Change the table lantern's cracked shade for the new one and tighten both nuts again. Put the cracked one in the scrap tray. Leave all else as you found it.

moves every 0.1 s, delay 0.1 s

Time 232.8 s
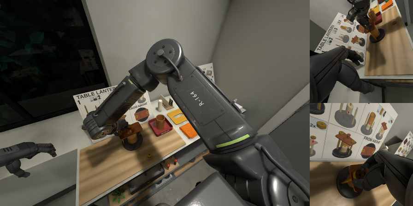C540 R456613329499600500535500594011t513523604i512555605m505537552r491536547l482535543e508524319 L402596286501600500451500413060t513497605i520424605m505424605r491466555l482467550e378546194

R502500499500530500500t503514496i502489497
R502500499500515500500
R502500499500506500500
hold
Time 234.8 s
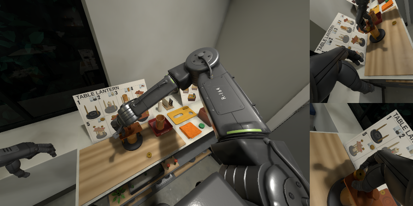C540 R456613328502600500411502546018t513518605i513561606m505536560r491534553l482532548e539531332 L402596286501600500451500413060t513497605i520424605m505424605r491466555l482467550e377546194

R500498501500453502500m500500501r500500502l500500501e512506502
R499498501500455502500e511525506
R499498501499455502500i499499500l500501501e514547510
R501498501499452502500
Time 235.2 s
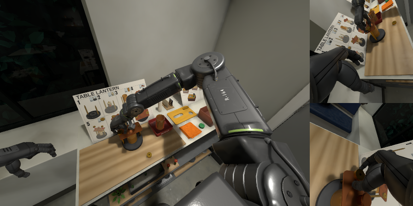C540 R456613329502600501400502494018t513518605i513561605m505536562r492534555l482532549e545534333 L402596286501600500451500413060t513497605i520424605m505424605r491466555l482467550e377546194

R502499500499445501500l500501501
R502499499499439501500m500500501
R501499498499434501500e462531501
R500499498499435501500
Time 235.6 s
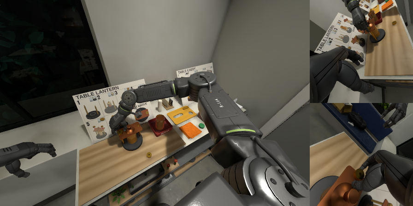C540 R456613329501600501422502438018t513518605i512561606m505536562r492534555l482533550e545551336 L402596286501600500451500413060t513497605i520424605m505424605r491466555l482467550e377546193

R500499498499442501500e451506496
R500499498499454501500e457498495
R501499499500471500500
hold
